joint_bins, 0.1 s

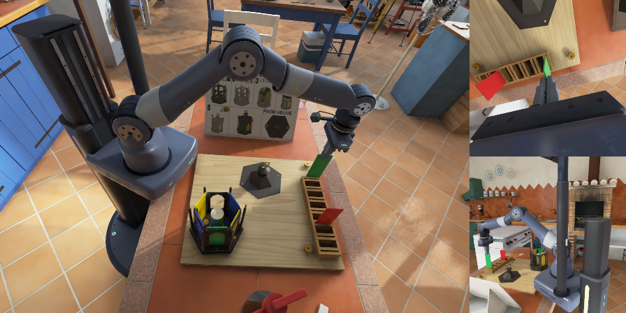R joints -26 57 44 0 79 1, 611 272 189, 0 0 -100, -43 90 1, 2. Torso joints 483. Base. Camera 521 -353 748, -24 61 -75, 89 45 8

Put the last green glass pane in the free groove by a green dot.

128 128 128 128 128 128 0 128 128 128 128
